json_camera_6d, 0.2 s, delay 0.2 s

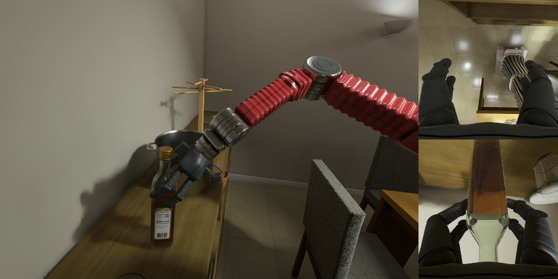R -123 129 491, -73 67 16, 14 37 -92, 55, tips 19 -36 146, 18 35 146, -18 30 146, -18 -31 146. L 75 351 -47, -4 93 37, 16 -36 92, 126, tips 18 74 147, 18 -74 147, -18 -74 147, -18 74 147. Camera 485, 4 -93 -37
{"right": {"position": [-0.123, 0.129, 0.491], "rotation": [0.674, 0.643, 0.363, 0.138, 0.373, -0.917], "gripper": 0.055, "thumb": [0.019, -0.036, 0.146], "index": [0.018, 0.035, 0.146], "middle": [-0.018, 0.030, 0.146], "ring": [-0.018, -0.031, 0.146]}, "left": {"position": [0.075, 0.351, -0.047], "rotation": [-0.986, -0.100, 0.137, 0.164, -0.362, 0.918], "gripper": 0.126, "thumb": [0.018, 0.074, 0.147], "index": [0.018, -0.074, 0.147], "middle": [-0.018, -0.074, 0.147], "ring": [-0.018, 0.074, 0.147]}}

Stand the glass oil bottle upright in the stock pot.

{"right": {"position": [-0.120, 0.084, 0.475], "rotation": [0.673, 0.646, 0.359, 0.129, 0.376, -0.918], "gripper": 0.040, "thumb": [0.018, -0.003, 0.135], "index": [0.018, -0.013, 0.125], "middle": [-0.018, -0.009, 0.130], "ring": [-0.018, 0.009, 0.129]}, "left": {"position": [0.075, 0.351, -0.047], "rotation": [-0.986, -0.101, 0.137, 0.164, -0.362, 0.918], "gripper": 0.126, "thumb": [0.018, 0.074, 0.147], "index": [0.018, -0.074, 0.147], "middle": [-0.018, -0.074, 0.147], "ring": [-0.018, 0.074, 0.147]}}
